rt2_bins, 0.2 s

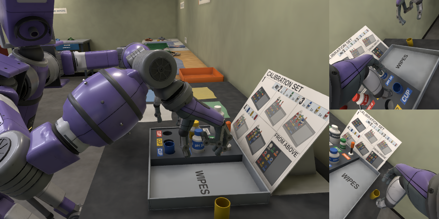R 588 -333 193, -1 0 -100, 99 16 -1, 54, tips 15 12 124, 24 81 125, 6 81 126, -10 40 66. L 529 -54 151, 0 -3 -100, -91 42 -2, 53, tips 15 -13 124, 24 -81 126, 6 -81 125, -10 -40 66. Base. Camera 493 -816 480, 3 93 -36, 100 -4 -3

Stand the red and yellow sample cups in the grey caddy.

0 135 126 117 128 128 128 111 128 128 128 128 128 128 128 128 128 128 128 128 137 150 135 129 128 134 113 128 128 128 128 128 128 128 128 128 128 128 128 128 128 128
